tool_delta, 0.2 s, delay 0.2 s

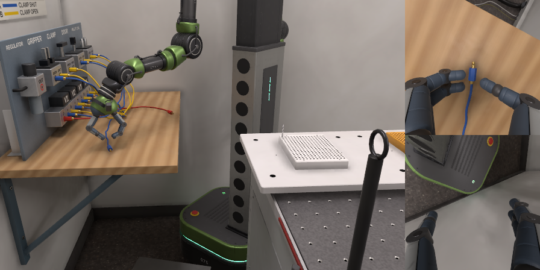R 285 722 1755, -39 92 11, -91 -40 12, 126, tips 0 -75 146, 12 74 147, -12 74 147. L -330 455 1107, 10 97 -24, -92 0 -39, 23, tips 0 21 130, 12 -19 131, -12 -19 131. Base. Camera 1346, 0 37 93, 100 1 0

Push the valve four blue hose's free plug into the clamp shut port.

R500500500t500500500i500500500m500500500 L487499533500500500499t500500500i500500500m500500500 B500500500
